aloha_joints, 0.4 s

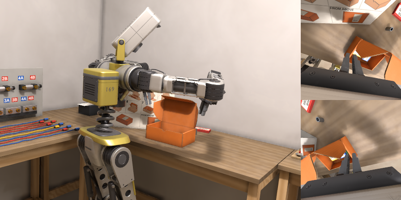R joints 86 63 -80 106 101 -87 47, 423 -247 190, -2 26 -97, -7 -96 -26, 10. L joints 100 47 -94 133 -89 73 -59, 331 90 191, 12 -23 -97, 55 -79 26, 10. Torso joints 463. Base. Camera -927 -1347 538, 65 74 -17, 75 -65 7
[1.743, 0.812, -1.649, 2.318, -1.556, 1.282, -1.025, 0.09, 1.493, 1.100, -1.389, 1.842, 1.771, -1.526, 0.812, 0.09, 0.463, 0.000, 0.000, 0.000]

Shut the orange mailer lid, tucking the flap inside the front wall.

[1.727, 0.825, -1.665, 2.124, -1.476, 1.305, -0.657, 0.55, 1.515, 0.924, -1.417, 1.589, 1.747, -1.579, 1.327, 0.55, 0.467, 0.000, 0.000, 0.000]
